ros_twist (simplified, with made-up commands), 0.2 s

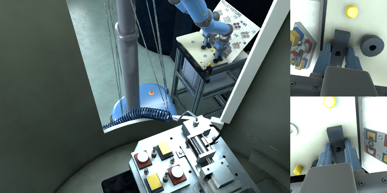R 522 -44 169, 0 0 -100, 99 15 0, 26. L 506 110 168, 0 0 -100, -99 -15 0, 31. Base. Camera -292 -1132 1252, 15 61 -78, 97 -24 0

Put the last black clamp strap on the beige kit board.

right_twist: {linear: {x: 0.000, y: 0.000, z: 0.000}, angular: {x: 0.00, y: 0.00, z: 0.00}}
right_gripper: {position: 0.038}
left_twist: {linear: {x: 0.000, y: 0.000, z: 0.000}, angular: {x: 0.00, y: 0.00, z: 0.00}}
left_gripper: {position: 0.039}
cmd_vel: {linear: {x: 0.000, y: 0.000}, angular: {z: 0.00}}
